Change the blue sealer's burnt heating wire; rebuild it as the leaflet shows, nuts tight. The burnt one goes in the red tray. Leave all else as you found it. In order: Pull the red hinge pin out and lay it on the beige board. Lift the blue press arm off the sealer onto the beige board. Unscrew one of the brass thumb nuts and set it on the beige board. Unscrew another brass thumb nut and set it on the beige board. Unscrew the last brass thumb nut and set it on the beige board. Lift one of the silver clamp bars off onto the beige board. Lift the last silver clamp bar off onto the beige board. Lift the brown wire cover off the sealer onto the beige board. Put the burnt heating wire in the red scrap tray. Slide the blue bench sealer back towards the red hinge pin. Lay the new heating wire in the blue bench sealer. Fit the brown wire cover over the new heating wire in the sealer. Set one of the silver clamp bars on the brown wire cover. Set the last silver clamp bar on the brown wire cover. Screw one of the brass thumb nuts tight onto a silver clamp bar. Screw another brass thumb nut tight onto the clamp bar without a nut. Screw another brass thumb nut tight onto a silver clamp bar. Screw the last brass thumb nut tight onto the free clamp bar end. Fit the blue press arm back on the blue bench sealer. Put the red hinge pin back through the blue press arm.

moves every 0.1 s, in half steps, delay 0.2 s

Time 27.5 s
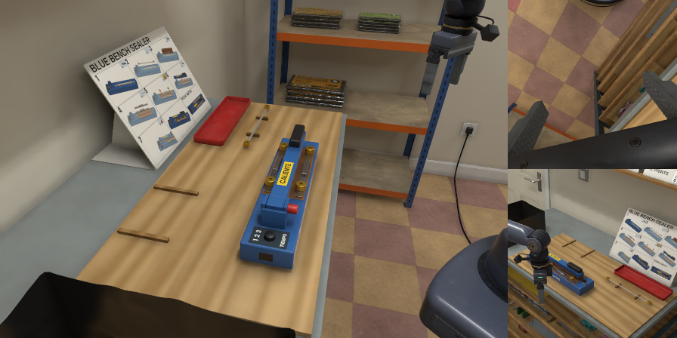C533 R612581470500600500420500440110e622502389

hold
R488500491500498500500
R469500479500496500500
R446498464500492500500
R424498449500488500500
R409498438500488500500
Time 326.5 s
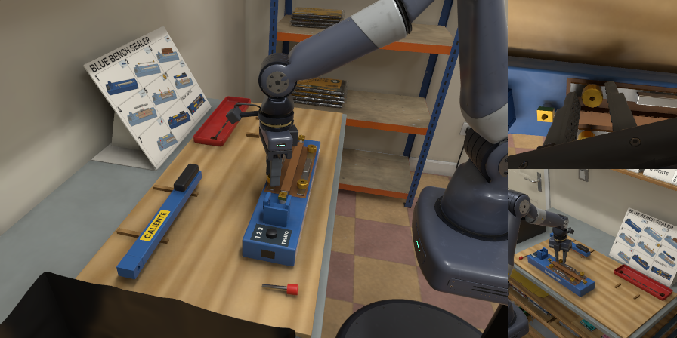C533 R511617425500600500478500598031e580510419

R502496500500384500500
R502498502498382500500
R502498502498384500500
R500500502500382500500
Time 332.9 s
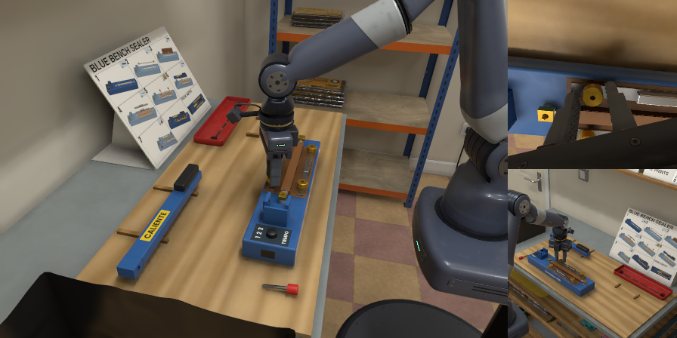C533 R511617425500600500485500599031e580510419

R502492500500388500500
R502496500500382500500
R502498500498382500500
R502498502498382500500
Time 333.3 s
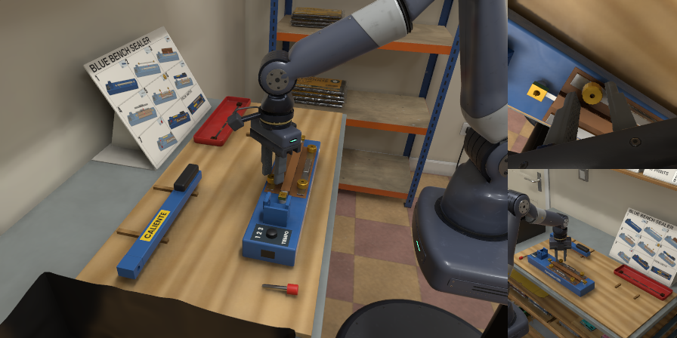C533 R511616425500600501425500567031e580510419

R502498502500382500500
R502498500500382500500
R502500500500382500500
R500500502498382500500
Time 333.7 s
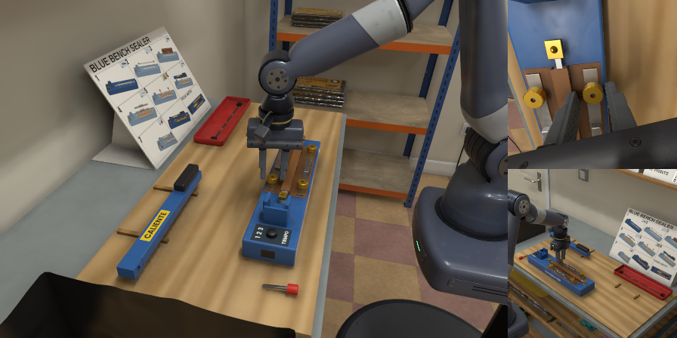C533 R511616425500600500402500483031e580510419

R502498502498382500500
R502498502500382500500
R502500500500382500500
R502500500500384500500
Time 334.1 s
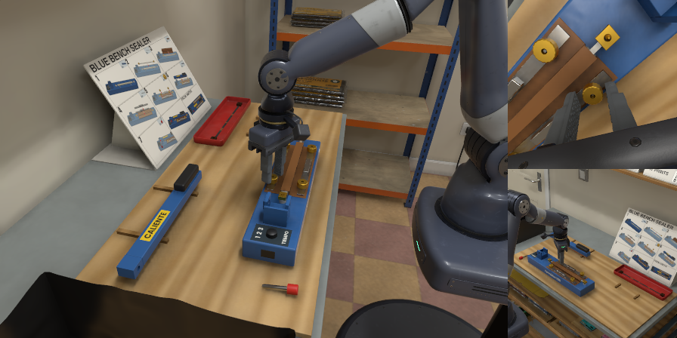C533 R511616425500600500452500412031e581510419

R502498500500382500500
R502498500500382500500
R500500502498382500500
R500500502498384500500
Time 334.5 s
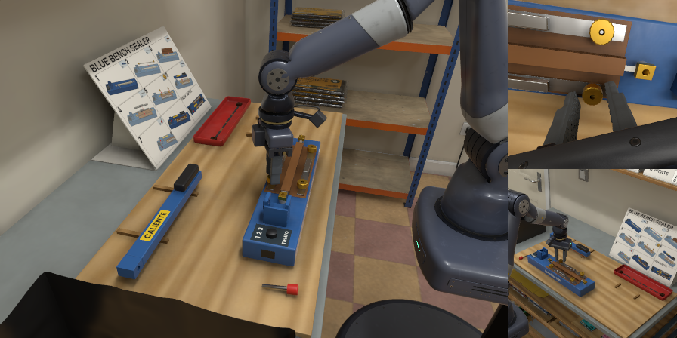C533 R511616425500600500539500408031e580510419

R502498502500382500500
R502498500500382502500
R502498500500382502500
R502498502500382500500
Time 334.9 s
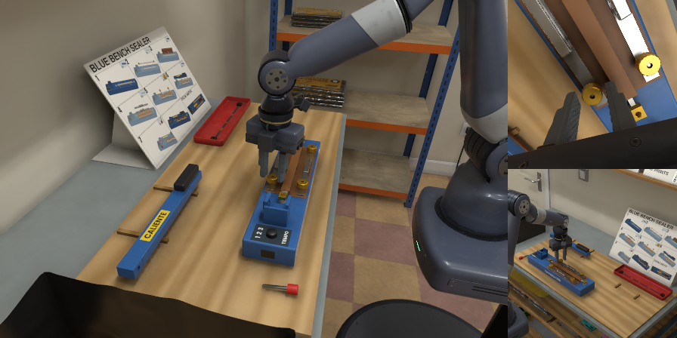C533 R511616425500600500596500472031e580510419

R502500500500382500500
R502500500500382500500
R502504500500382500500
R502508502500392500481
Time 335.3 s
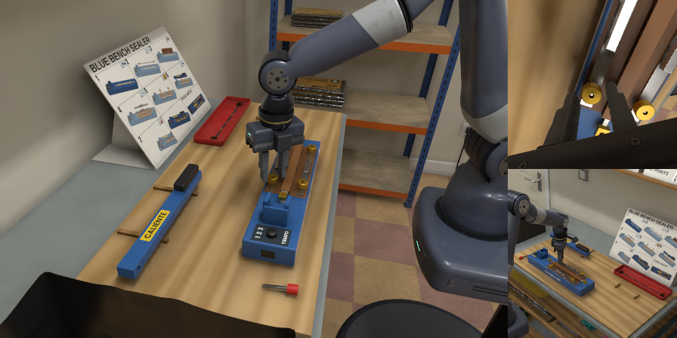C533 R511616425500600500581500558031e580510419

R502506502500432500500
R502500502498476500500
hold
R502498502500508500500
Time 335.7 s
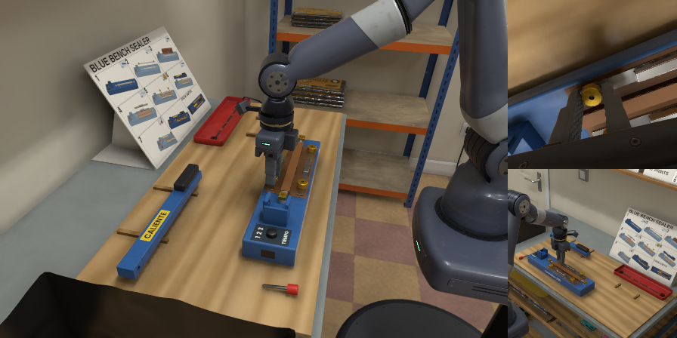C533 R511617425500600500531500595021e580510419

R502500502500550500500
R502500502500596500500
R502500502500614500500
R502500502500616500500
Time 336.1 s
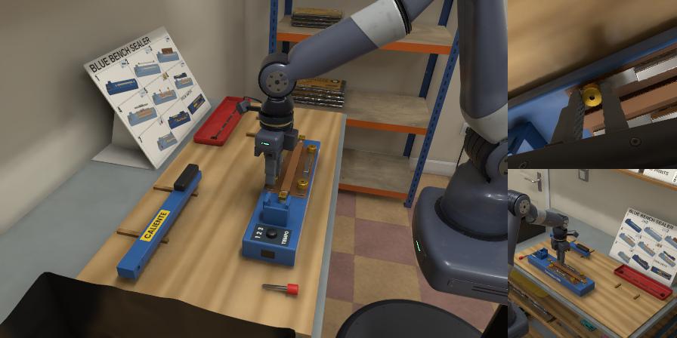C533 R511617425500600500563500577021e580510419

R502500502502620500500
R502500502502618500500
R502500502500618500500
R502500502500618500500
